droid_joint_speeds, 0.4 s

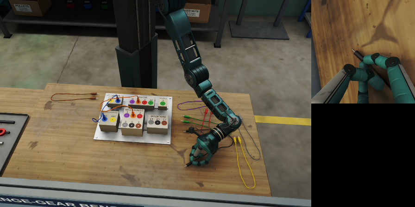R joints 18 33 44 -80 -89 -77, 456 -331 853, -20 -61 -77, 25 73 -64, 16, tips 0 30 106, 8 5 147, -7 4 148. Torso joints 711. Base. Camera 621 -827 1866, -38 51 -77, 80 60 0

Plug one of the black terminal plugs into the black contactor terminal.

[0.00, -0.10, 0.44, 0.00, -0.06, -0.33, 1.00, 0.000, -0.003, -0.004, 0.000, 0.000, 0.000, 0.000, 0.000, 0.000, 0.000, 0.000, 0.000, 0.000]
